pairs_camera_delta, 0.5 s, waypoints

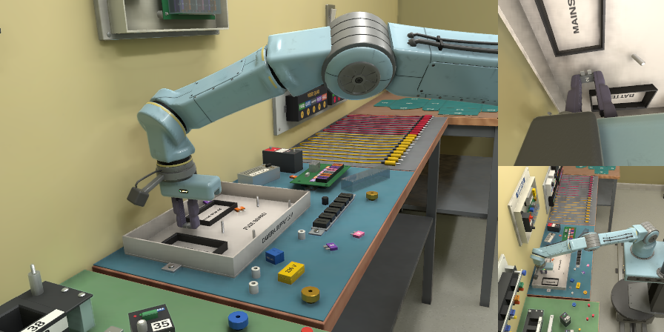R -120 99 854, 9 93 35, 91 6 -41, 17. Base. Camera 342, -6 -96 -27

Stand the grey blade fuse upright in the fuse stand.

position x=+69 y=-18 z=+15 rotation rx=+0.0 ry=-0.5 rz=-0.1 grip=-17
